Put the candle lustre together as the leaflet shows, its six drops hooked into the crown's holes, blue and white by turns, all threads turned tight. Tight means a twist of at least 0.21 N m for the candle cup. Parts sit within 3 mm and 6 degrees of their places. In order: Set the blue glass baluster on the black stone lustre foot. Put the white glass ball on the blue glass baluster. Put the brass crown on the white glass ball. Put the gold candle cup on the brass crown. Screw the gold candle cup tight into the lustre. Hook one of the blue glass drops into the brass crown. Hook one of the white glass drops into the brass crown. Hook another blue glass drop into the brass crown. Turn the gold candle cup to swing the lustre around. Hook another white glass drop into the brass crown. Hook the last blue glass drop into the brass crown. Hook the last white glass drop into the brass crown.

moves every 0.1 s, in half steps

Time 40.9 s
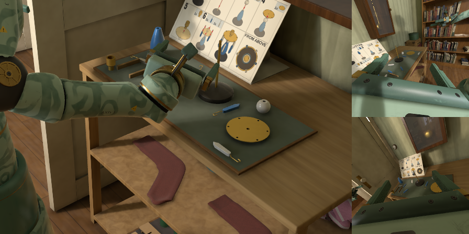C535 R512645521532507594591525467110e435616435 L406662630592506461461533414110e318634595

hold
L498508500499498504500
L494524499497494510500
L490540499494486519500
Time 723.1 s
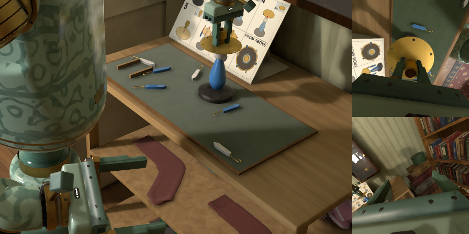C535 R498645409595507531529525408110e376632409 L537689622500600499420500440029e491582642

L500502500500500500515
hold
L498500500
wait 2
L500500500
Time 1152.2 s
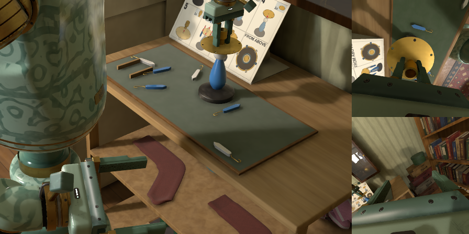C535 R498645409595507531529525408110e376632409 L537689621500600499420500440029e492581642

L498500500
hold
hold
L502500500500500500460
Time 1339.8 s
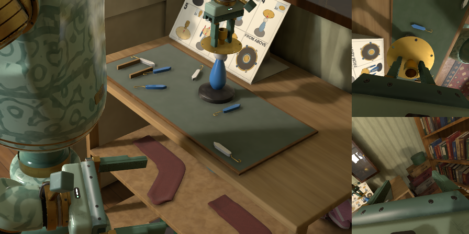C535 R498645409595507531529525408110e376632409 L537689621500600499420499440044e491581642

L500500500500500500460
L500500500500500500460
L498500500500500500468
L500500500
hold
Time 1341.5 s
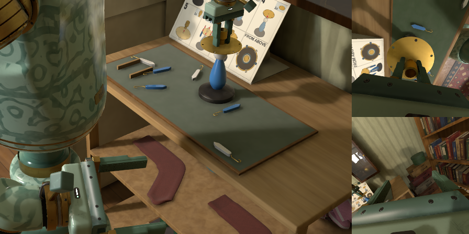C535 R498645409595507531529525408110e376632409 L537689621500600499420499440029e492581642

hold
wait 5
L500500500500500500515
hold
hold
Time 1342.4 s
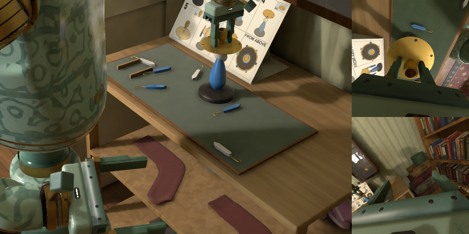C535 R498645409595507531529525408110e376632409 L537689621500600499420499440044e492581642

hold
L500500502500500500460
L500500502500500500460
L498500500500500500461
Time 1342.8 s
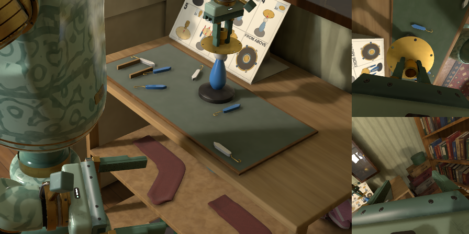C535 R498645409595507531529525408110e376632409 L537689621500600499420500440029e492581642

Le495504505
hold
hold
hold
L500502500
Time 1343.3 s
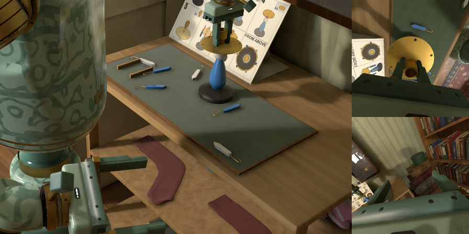C535 R498645409595507531529525408110e376632409 L537689621500600499420500440029e491582643

hold
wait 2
L500502500500500500515
L500500500
hold
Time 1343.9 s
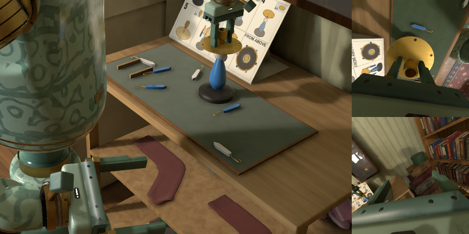C535 R498645409595507531529525408110e376632409 L537689621500600499420500440044e491582642

hold
L500500500500500500460
L500500500500500500460
L500500500500500500465
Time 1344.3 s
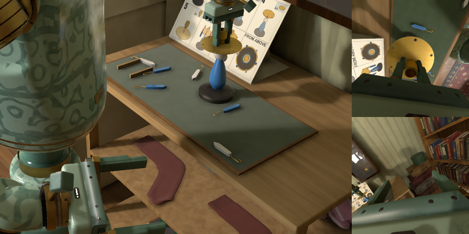C535 R498645409595507531529525408110e376632409 L537689621500600499420500440029e491582642

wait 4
L500502500
hold
hold
L500502500500500500515
hold
L500500500
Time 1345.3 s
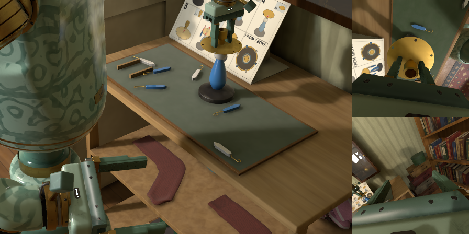C535 R498645409595507531529525408110e376632409 L537689621500600499420500440044e491582642

hold
hold
L498500500500500500460
L498500500500500500460
L500500500500500500460
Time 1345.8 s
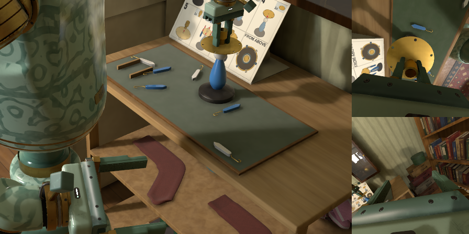C535 R498645409595507531529525408110e376632409 L537689621500600499420500440029e491582642

L500500500500500500490
L500500500500500500490
L500500500500500500490
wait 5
L500502500
hold
hold
L500502500500500500515
hold
L500500500
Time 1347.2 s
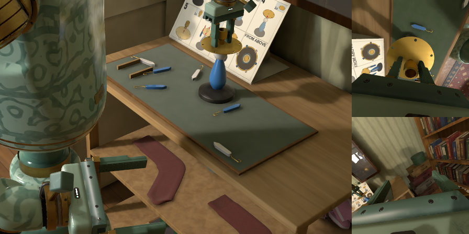C535 R498645409595507531529525408110e376632409 L537689621500600499420500440044e491582642

hold
hold
L498500500500500500460
L498500500500500500460
L500500500500500500467
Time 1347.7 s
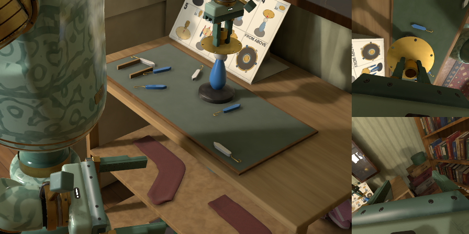C535 R498645409595507531529525408110e376632409 L537689621500600499420500440029e491582642

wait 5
L500502500
hold
hold
L500502500500500500515
hold
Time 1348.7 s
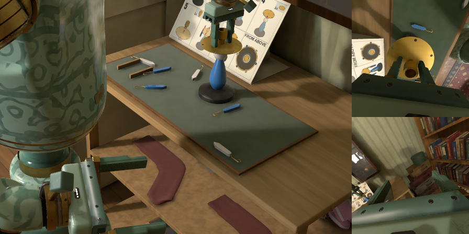C535 R498645409595507531529525408110e376632409 L537689621500600499420500440044e492582642

L498500500
hold
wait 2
L500500500498500500460
L500500500498500500460
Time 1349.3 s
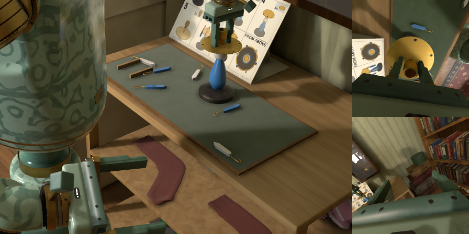C535 R498645409595507531529525408110e376632409 L537689621500600499420499440029e491582642

L500500500500500500471
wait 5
L500502500
hold
hold
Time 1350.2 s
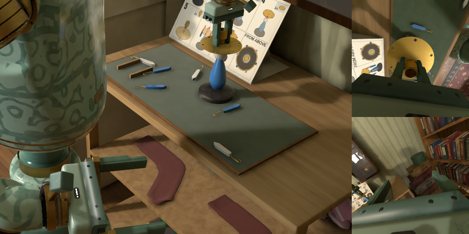C535 R498645409595507531529525408110e376632409 L537689621500600499420499440029e491582642

L500502500500500500515
hold
L498500502
hold
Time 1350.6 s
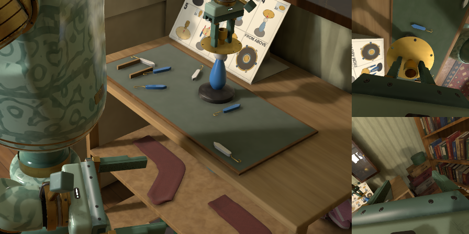C535 R498645409595507531529525408110e376632409 L537689622500600499420499440044e491582642

hold
hold
L500500500500500500460
L500500500500500500460
L500500500500500500461
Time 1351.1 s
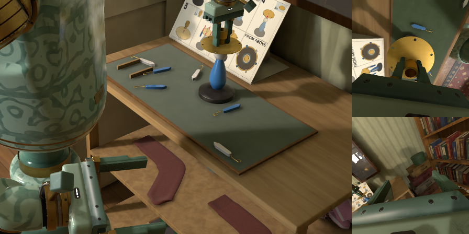C535 R498645409595507531529525408110e376632409 L537689621500600499420499440029e491582642

L500500500
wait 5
L500502500
hold
hold
L500502500500500500515
hold
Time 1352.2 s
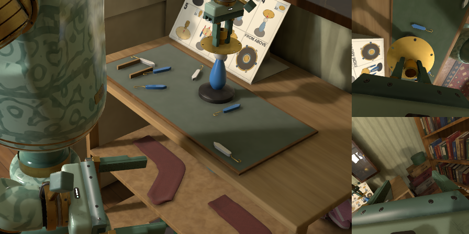C535 R498645409595507531529525408110e376632409 L537689621500600499420500440043e491582642

L500500500
hold
hold
L500500500500500500460
L500500500500500500460
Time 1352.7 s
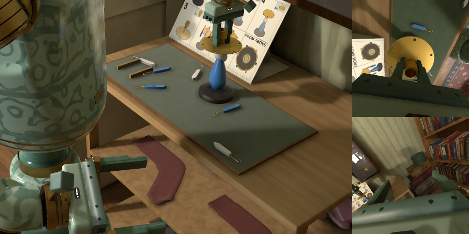C535 R498645409595507531529525408110e376632409 L537689621500600499420500440029e491582642

L500500500500500500471
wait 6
L500502500
hold
hold
L500502500500500500515
hold
L498500500
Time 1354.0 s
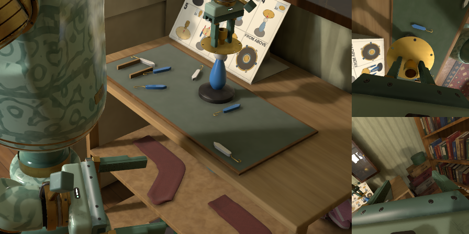C535 R498645409595507531529525408110e376632409 L537689621500600499420500440044e491582642

hold
hold
L500500500
L500500500498500500460
L500500500500500500460
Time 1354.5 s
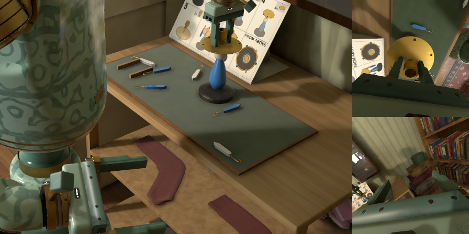C535 R498645409595507531529525408110e376632409 L537689621500600499420499440029e491582642

L500500500500500500461
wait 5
L500502500
hold
hold
L500502500500500500515
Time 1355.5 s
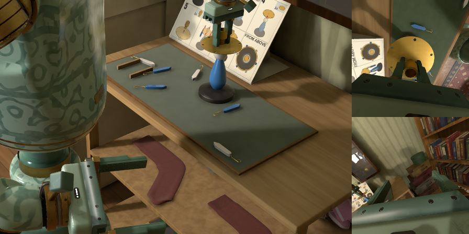C535 R498645409595507531529525408110e376632409 L537689621500600499420499440029e491582642

hold
L500500500
hold
L500500500500500500460
L498500500500500500460
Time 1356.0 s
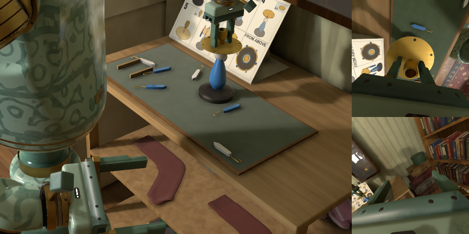C535 R498645409595507531529525408110e376632409 L537689621500600499420500440039e492582642

L498500500500500500461
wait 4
L500502500
hold
hold
hold
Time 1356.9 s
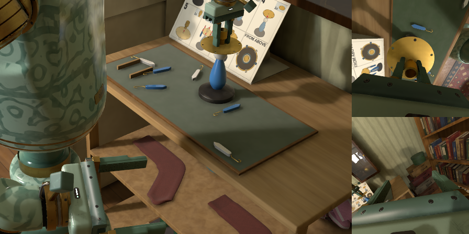C535 R498645409595507531529525408110e376632409 L537689621500600499420500440029e492582642

L498502500500500500515
hold
hold
L500500502
L500500502500500500460
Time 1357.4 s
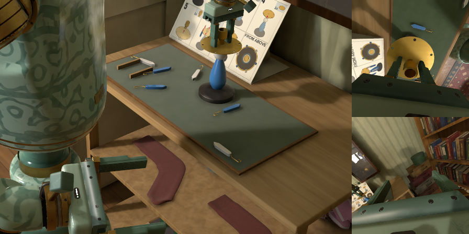C535 R498645409595507531529525408110e376632409 L537689621500600499420500440044e491582642

L500500500500500498460
L500500500500500498460
L500500500498500500490
L500500500500500500490
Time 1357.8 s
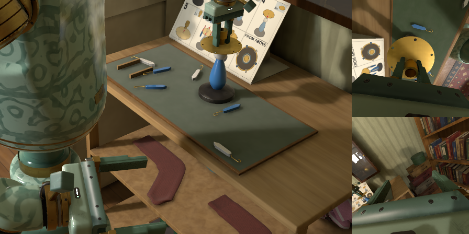C535 R498645409595507531529525408110e376632409 L537689621500600499420500440029e491582642

L500500500500500500490
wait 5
L500502500
hold
hold
